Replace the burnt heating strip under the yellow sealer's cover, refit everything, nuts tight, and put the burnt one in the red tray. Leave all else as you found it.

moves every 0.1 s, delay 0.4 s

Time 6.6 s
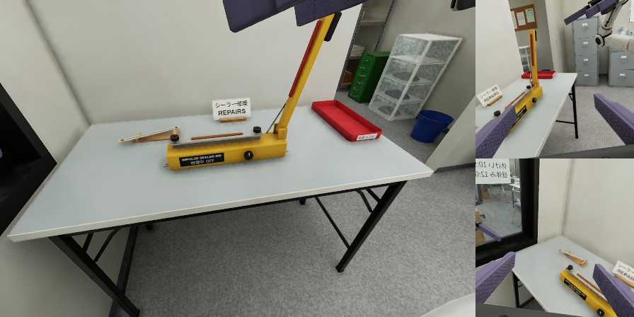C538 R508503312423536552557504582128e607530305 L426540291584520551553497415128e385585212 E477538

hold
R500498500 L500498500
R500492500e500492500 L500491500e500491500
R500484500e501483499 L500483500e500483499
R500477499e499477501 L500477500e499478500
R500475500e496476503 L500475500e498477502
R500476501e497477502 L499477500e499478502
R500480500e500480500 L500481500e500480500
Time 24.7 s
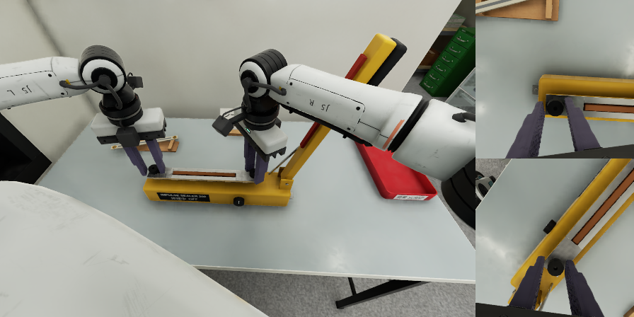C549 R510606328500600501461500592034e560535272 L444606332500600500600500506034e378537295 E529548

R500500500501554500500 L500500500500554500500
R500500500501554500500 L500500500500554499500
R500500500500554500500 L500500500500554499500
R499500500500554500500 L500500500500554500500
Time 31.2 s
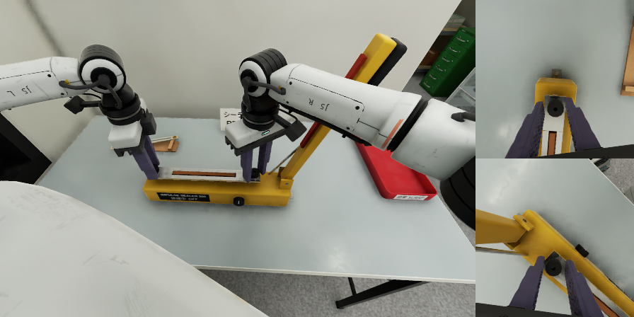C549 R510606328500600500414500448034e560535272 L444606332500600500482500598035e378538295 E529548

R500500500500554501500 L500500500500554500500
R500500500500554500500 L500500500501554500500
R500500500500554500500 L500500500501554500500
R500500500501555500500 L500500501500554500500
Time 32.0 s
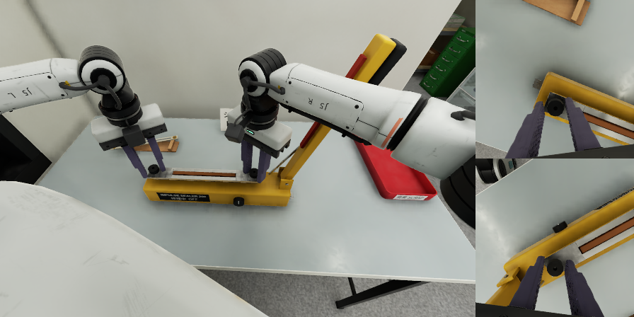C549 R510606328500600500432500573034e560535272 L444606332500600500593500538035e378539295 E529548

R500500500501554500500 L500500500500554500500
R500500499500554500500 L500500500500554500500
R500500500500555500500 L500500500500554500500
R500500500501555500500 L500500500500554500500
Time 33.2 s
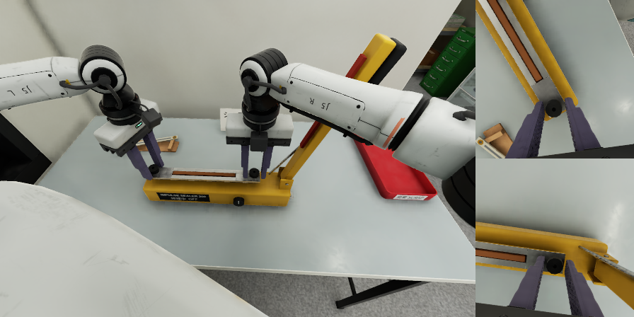C549 R510606328500600500599500485034e560535272 L444606332500600500451500413035e378537295 E529548

R500500500500554500500 L500500500500554500500
R500500500501554500500 L500500500500555500500
R500500500501554500500 L500500500500555500500
R500500500500551501500 L500500500500550500500
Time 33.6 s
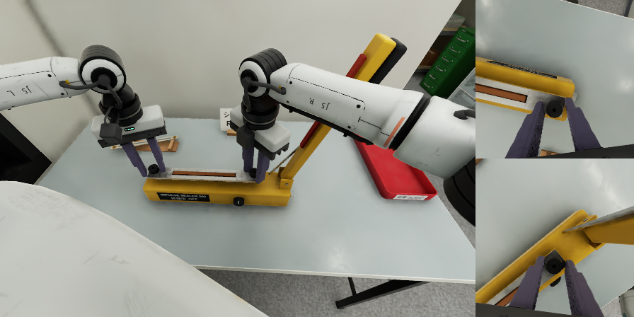C549 R510606328500600500556500417034e560534272 L444606332500600500403500477035e378538295 E529548

R500500500500532501500 L499500500500531500500
R500500500500511500500 L499500500500511500500
L500500500
R500500500500500500466 L500500500501500500465
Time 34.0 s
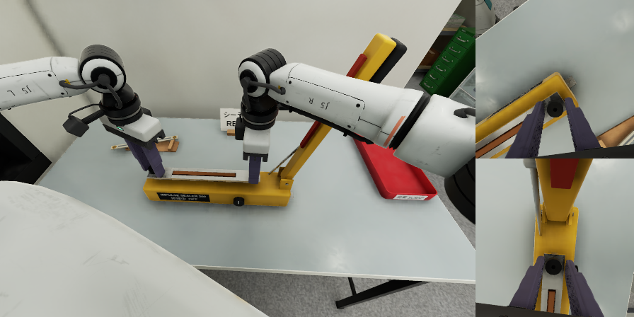C549 R510606328501600501478501403034e560534272 L444606332500600500417500556035e378538295 E529548

Le500496500
Le499491501
Re500502500
hold
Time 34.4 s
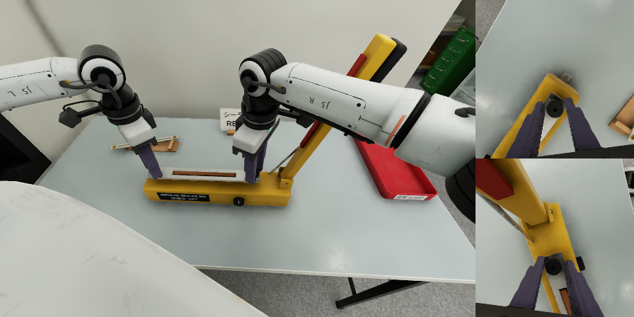C549 R510606328500600500451500413034e560534272 L444606332501600500436501577035e378538295 E529548

hold
R499500498499496500500 L500500499500496500500
R499500498499477500500 L500500499500477500500
R499500498499456500500 L500500500499457500500
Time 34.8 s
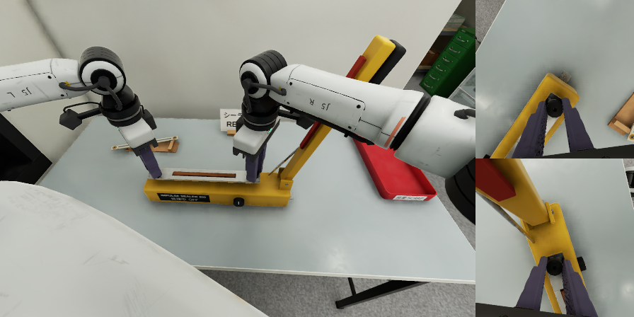C549 R510606329500600501451501413025e560534272 L444606332500600501436500577025e378538295 E529548

R499500498499446500500 L500500500499448500500
R499500498499445499500 L500500500499446500500
R499500498499445499500 L500500500500445500500
R499500498499445499500 L500500500500445500500
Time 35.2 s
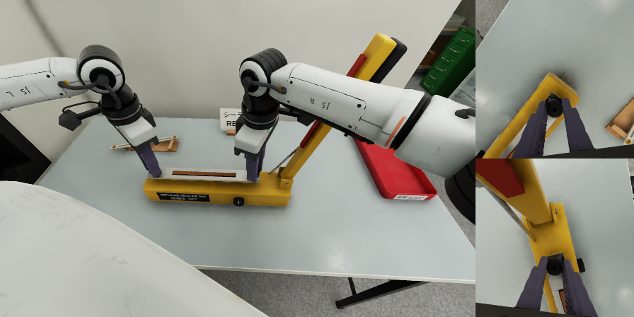C549 R510606328500600501464501407025e560534272 L444606332500600501425500566025e378538294 E529548

R499500498498445499500 L499500500500446500500
R499500498498444499500 L499500500500446499500
R500500498499444499500 L499500500500446499500
R500500498499445499500 L499500500500446500500
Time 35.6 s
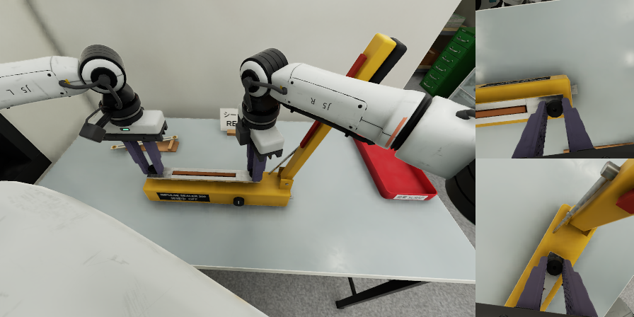C549 R510606329500600501542501409025e560534272 L444606332500600500400500492025e378537295 E529548

R500500498499445498500 L499500500500445500500
R500500498499445498500 L499500499500445500500
R500500498500445498500 L499500499500446500500
R500500498500445499500 L498500499500446500500
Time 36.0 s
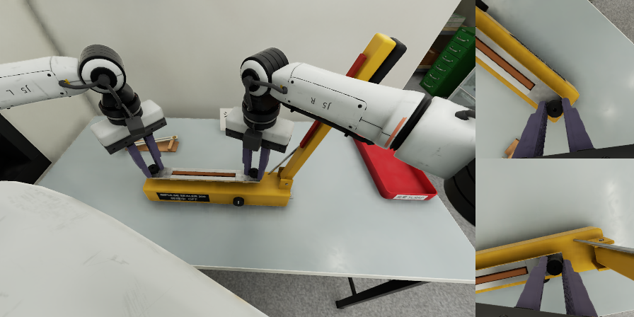C549 R509606329499600501595501470025e560535272 L444606332500600500438500422025e378537295 E529548

R500500498500445499500 L498500499500446500500
R500500498500445499500 L499500498500446500500
R500500498500445499500 L499500498499445500500
R500500498500444498500 L499500498499445500500
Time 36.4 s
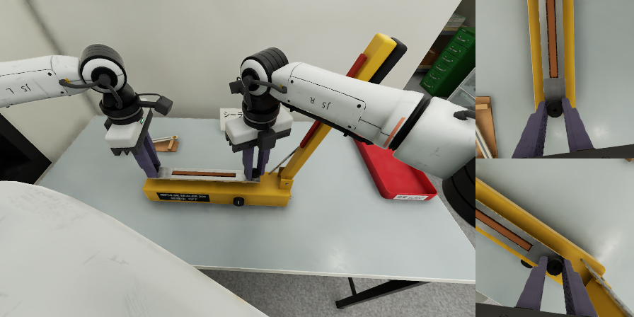C549 R510605329499600500587500549025e560535272 L444606332500600500516500401025e378536295 E529548

R500500498500444499500 L499500498499446500500
R500500498500445499500 L499500498499446500500
R500500498500445499500 L499500498499446500500
R500500498499445499500 L500500498499446499500
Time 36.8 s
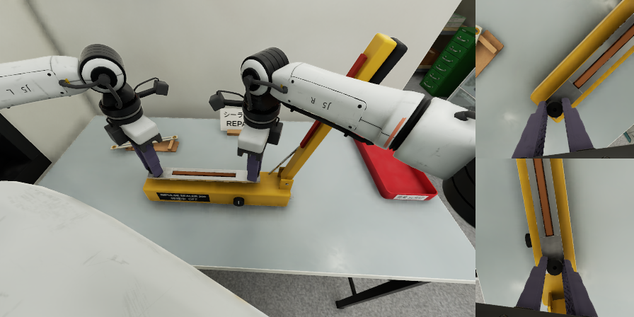C549 R510605328499600500524500597025e560535272 L444605332500600501583500444025e378537295 E529548

R500500498499445499500 L500500498499446499500e499506499
R500500499499445499500 L500500498499446499500
R500500499499445499500 L500500498500445499500
R500500499499445499500 L500500498500445499500
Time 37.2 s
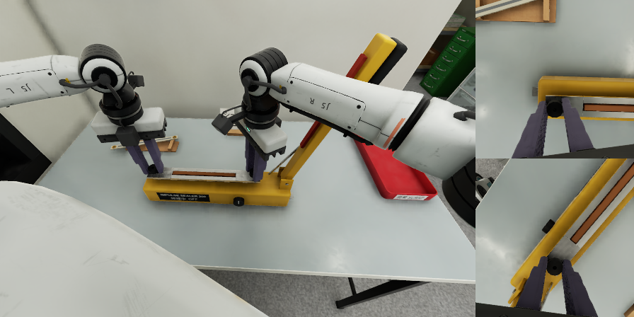C549 R510605328500600501445499583025e560535272 L444605332500600501597500523025e378536295 E529548

R500500499500446499500 L501500498500446499500
R500500499500450499510 L501500498500450500510
R500500499500468498500 L501500499500469500500e500494501
L500500499500489499500
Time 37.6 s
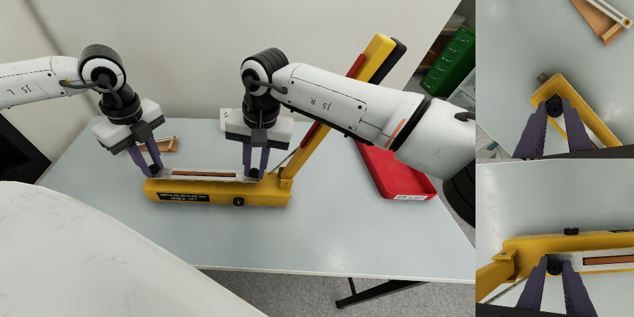C549 R510605328499600500401499515025e560535272 L444606332500600501549500587025e378538295 E529548

Le499502499
L500500500500500500500
R501500500500500500500
R500500500
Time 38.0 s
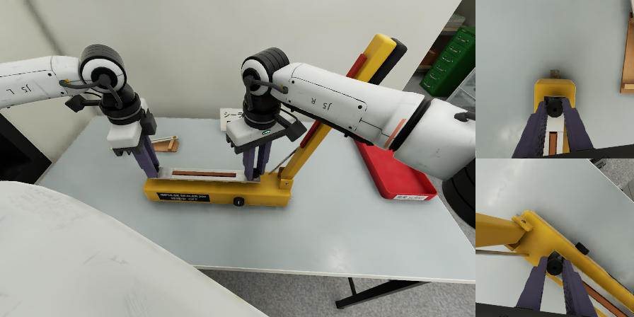C549 R510605328499600500412499452025e560535272 L444606332499600501486499599025e378537295 E529548

hold
hold
hold
R500500500500523500500 L500500500500523500500
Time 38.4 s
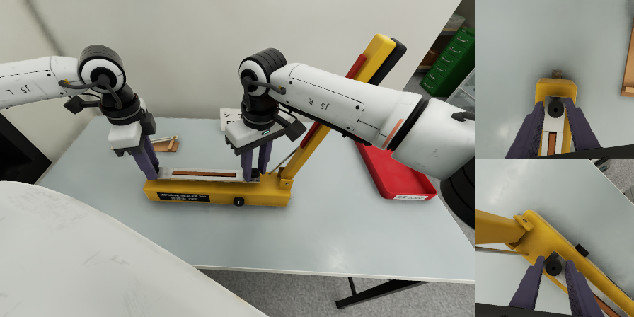C549 R510606328500600500414500449035e560535272 L444606332500600500482500598035e378537295 E529548

R500500500500546500500 L500500500500546500500
R500500500501554500500 L500500500500554500500
R500500500501554500500 L501500500500554500500
R501500500500554500500 L501500500500554500500
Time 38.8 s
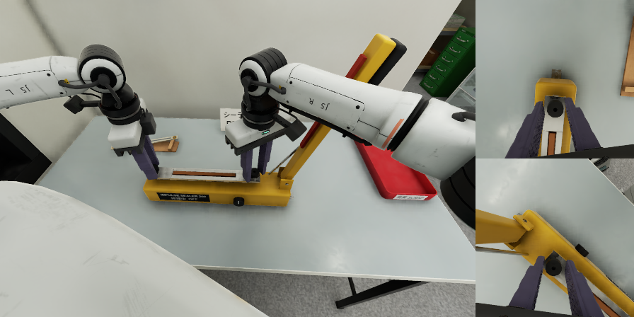C549 R510605328500600500412500452035e560535272 L444606332500600500486500599035e378537295 E529548

R500500500500554501500 L500500500500554500500
R500500500501555501500 L499500500500554500500
R500500500501555500500 L500500500501554500500
R500500500500554500500 L500500500501555500500
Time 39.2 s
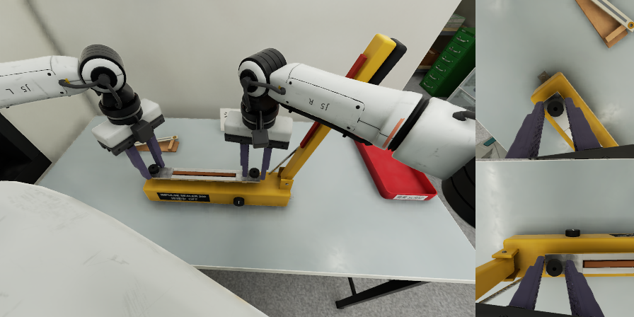C549 R510606328501600500405500530035e560535272 L444606332500600500562500578035e378536295 E529548

R500500500500554501500 L500500500500555500500
R500500500500554501500 L500500500500554500500
R500500501500554500500 L500500500500554500500
R500500501501554500500 L500500500500554500500
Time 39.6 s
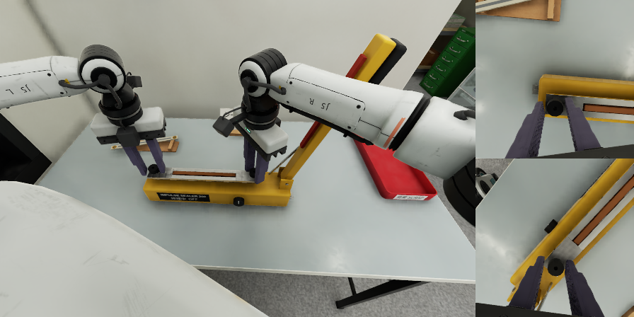C549 R510606328500600500458500591035e560535272 L444606332500600500600500508035e378537295 E529548

R500500500501555500500 L500500500500554500500
R500500500500555500500 L501500500500554500500
R500500500500554500500 L500500500500554500500
R500500500501554500500 L500500500500555500500
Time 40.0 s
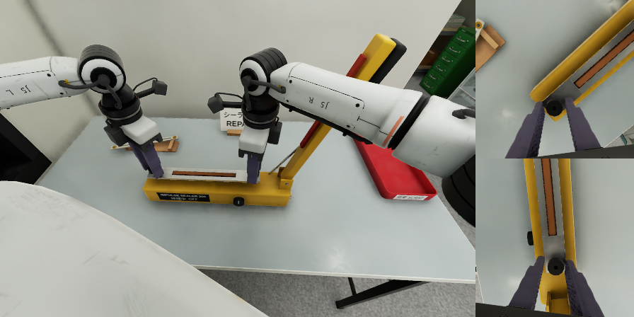C549 R510606328500600500538500593035e560534273 L444606332500600500573500432035e378537295 E529548

R500500500501554500500 L500500500500555500500
R500500500500554501500 L500499500500554500500
R500500500500554501500 L500500500500554500500
R500500500500555500500 L500500500500554500500
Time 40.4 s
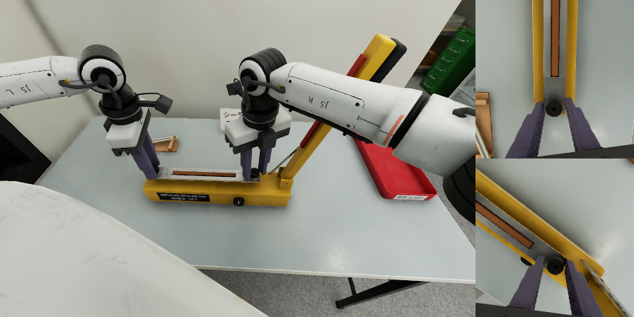C549 R510606328500600500594500535035e559534272 L444606332500600500500500400035e378537295 E529548

R500500500500555500500 L500500500500554500500
R500500500501554500500 L500500500500554500500
R500500499501554500500 L500500500500554500500
R500500499500554500500 L500500500500554500500
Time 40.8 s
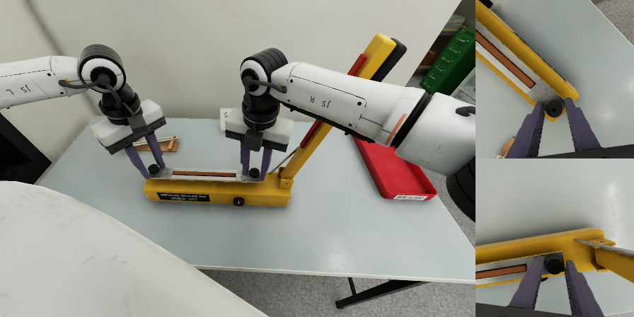C549 R510606328500600500590500456035e560533272 L444606332500600500427500432035e378537295 E529548

R500500500500554500500 L499500500501555500500
R500500500500554500500 L499500500501555500500
R500499500500551500500 L500500500500550501500
R500499500500532500500 L500500500500531501500
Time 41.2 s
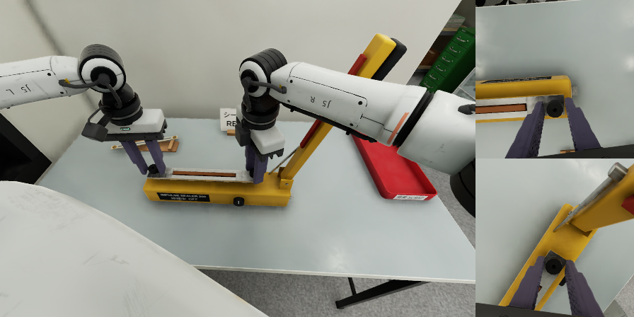C549 R510606328500600501528501404035e560532272 L444605332500600500400500507035e378537295 E529548

R500500500 L500500500500511500500
hold
R500501500500500500465 L500500500500500500465
hold
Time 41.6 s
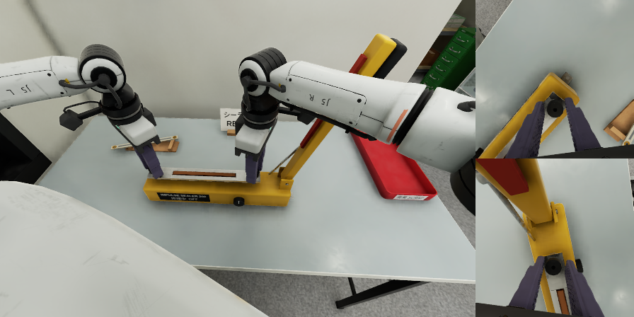C549 R510605328500600500454500411035e559532272 L444605332500600500432500574035e378537295 E529548

R500500500
hold
hold
hold
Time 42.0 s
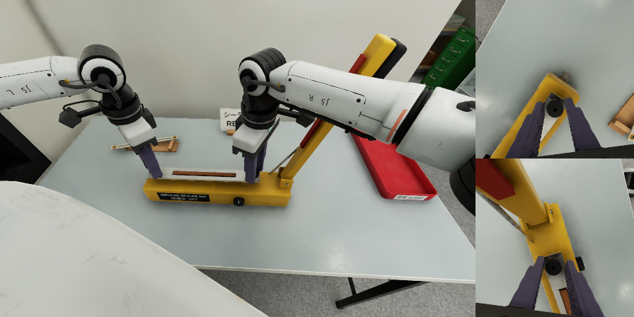C549 R510606328501600500451500413035e559532272 L444606332500600500436500576035e378537295 E529548

R498500499500496501500 L500500499500496500500
R498499499500477501500 L500500499500477500500
R498499499499456500500 L500500499500457500500e500498501
R498499499499447500500 L500500499500448500500
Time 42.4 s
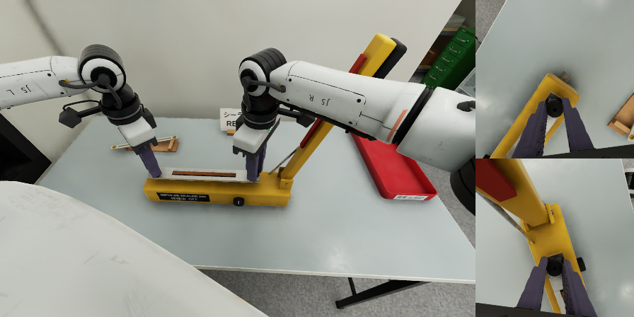C549 R510606328501600500451501413024e559532272 L444606332500600500435500576025e378537295 E529548

R498499498499445500500 L500500500500446500500
R498499498499445500500 L500500500500445500500
R498499498499445500500 L500500500500445500500
R498499498499444500500 L499500500500446500500
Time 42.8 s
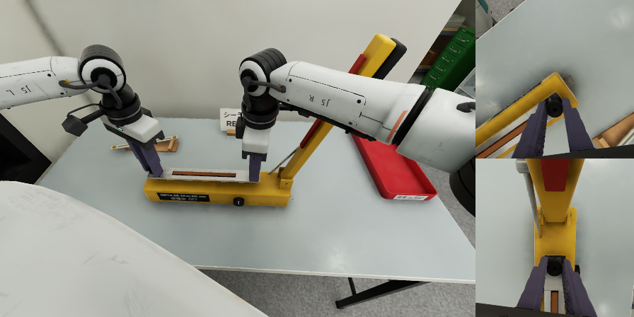C549 R510606328501600500492500400024e559532272 L444606332500600500409500542025e378537295 E529548

R498499497499444500500 L499500500500446500500
R499499497499445499500 L499500499500446500500e500502500
R499499497499445499500 L499500499500446500500e500502499
R499499497499444499500 L499500499500445500500
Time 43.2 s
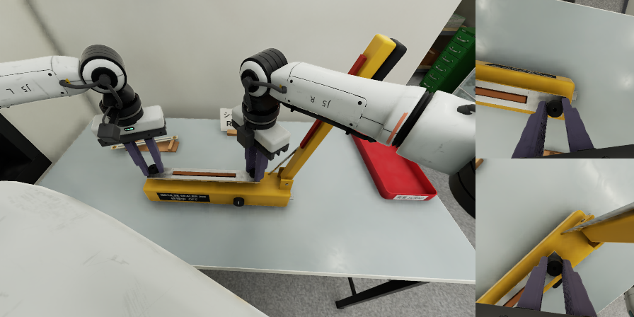C549 R510606329500600501567501426024e560533272 L444606332500600500408500462025e378536295 E529548

R500499497499444499500 L499500499500445500500
R500499497499445498500 L499500499500446500500
R500499497499445498500 L499500499500446500500e500505499
R501499497499445498500 L499500499500446500500e500505499
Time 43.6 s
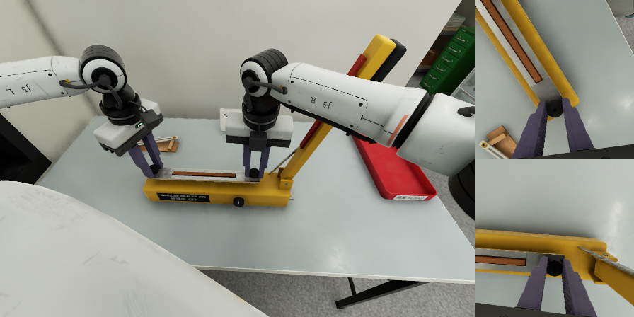C549 R510606329499600501600501499024e560533272 L444606332500600500465500406025e378536295 E529548

R501499497499445498500 L499500499500446500500e499504499
R501499497500445498500 L499500498500445500500e499503499
R501499498500445498500 L499500498500445500500
R501499498500445497500 L499500498500446500500
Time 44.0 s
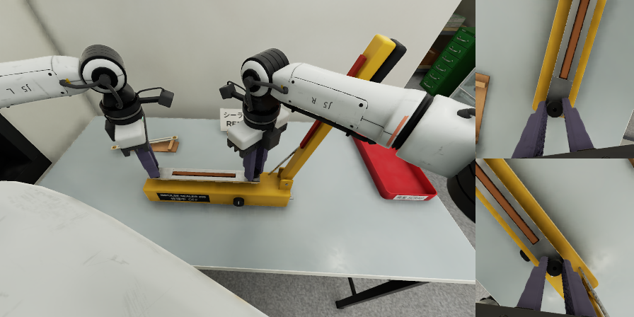C549 R509606329499600501576501565024e560534272 L444606332500600500536500407025e378536295 E529548

R501499498501444498500 L499500498499446500500e500502500
R501499499501444498500 L499500498499446500500e500501500
R501499499501445498500 L500500498500446500500e500502500
R501499499501445499500 L500500498500445500500e499501500
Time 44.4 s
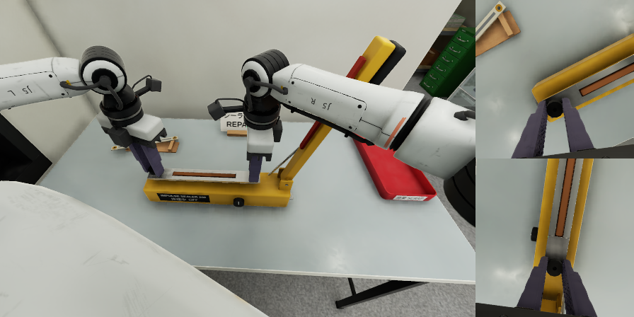C549 R509606328498600500504500600024e560535272 L444606332500600501593500463025e378537295 E529548

R501499499500445499500 L500500498500445499500
R501499499500445499500 L500500498500446499500
R500499500500446499500 L500500498500446499500
R500499500500446499500 L500500498500446500500e499494501
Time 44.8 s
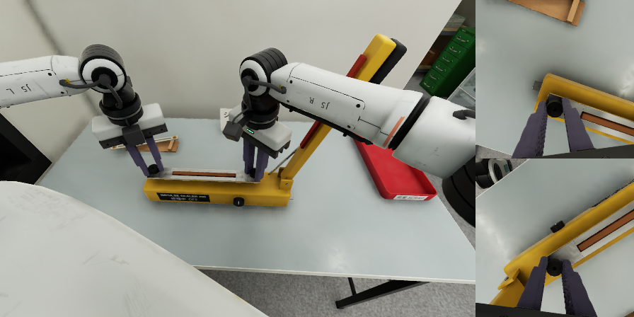C549 R509605328500600500422500562024e560534272 L444605332500600501586500552025e378536295 E529548

R500499500500449500511 L500500499499450500510
R499499500500468500500 L500500499500469500509
L500500499500489500500
hold
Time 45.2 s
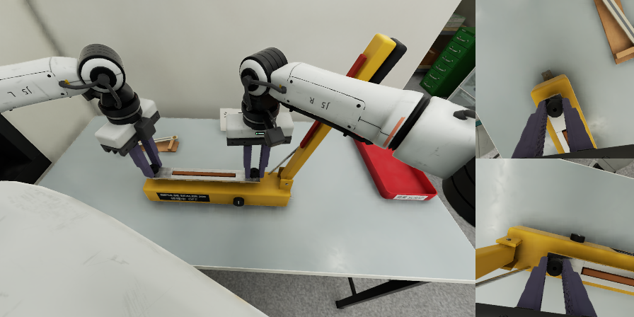C549 R510605328500600500401500485023e560535272 L444605332500600501520499598025e378539295 E529548

hold
R500500500
L500500500500500500500
hold
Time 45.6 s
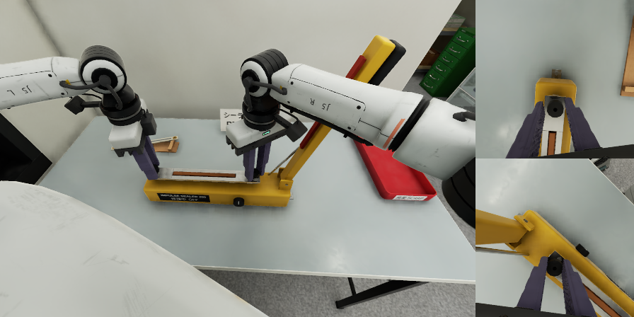C549 R510606328500600500414500449031e560535272 L444606332500600500482500598034e378537295 E529548

hold
R500500500500523500500 L500499500500523500500
R500500500500545500500 L501500500500546500500
R500500500500553500500 L500500500500553500500
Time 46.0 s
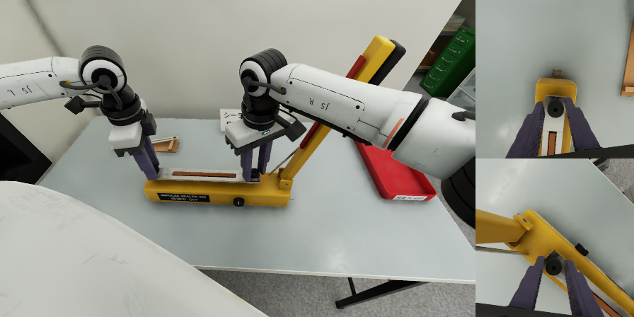C549 R510606328500600500414500449034e560535272 L444606332500600500482500598034e378537295 E529548

R501500500501554500500 L500500500500554500500
R500500500501555500500 L500500500500555500500
R500500500500555500500 L500500500500554500500
R500500500500554501500 L500500500500554499500
